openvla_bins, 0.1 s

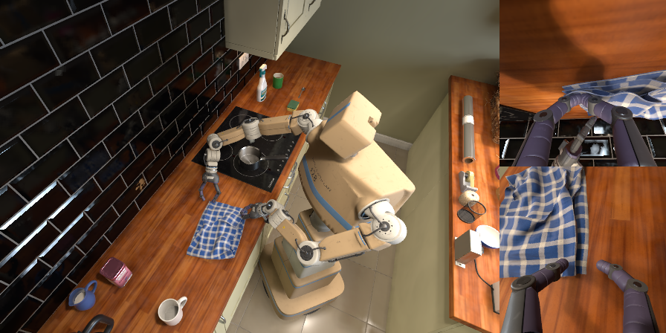R -215 172 1442, -11 98 17, -95 -15 27, 40, tips 0 -29 146, 0 28 147. L -36 235 1416, -63 19 75, -47 67 -57, 0, tips 0 3 145, 0 -7 146. Camera 2165, 3 -64 -77

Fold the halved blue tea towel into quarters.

130 121 127 123 129 129 81 128 128 128 128 128 128 128 128 128 128 128 128 0 128 128 128 128 128 128
